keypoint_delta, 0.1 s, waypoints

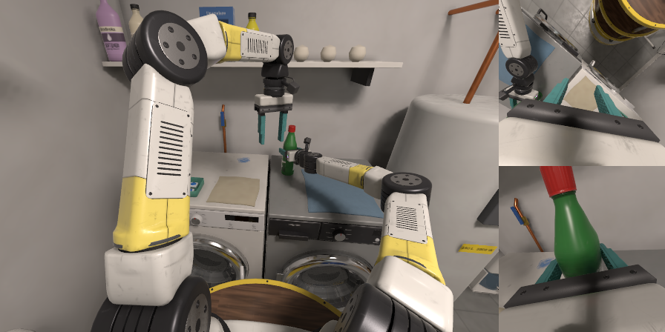R 209 447 991, -21 20 96, 98 0 22, 76. L 75 250 646, 0 100 0, -93 0 -36, 60. Camera 579, 0 48 88, 100 0 0

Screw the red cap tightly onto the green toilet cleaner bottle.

R501504501468499493531499508 L500500500
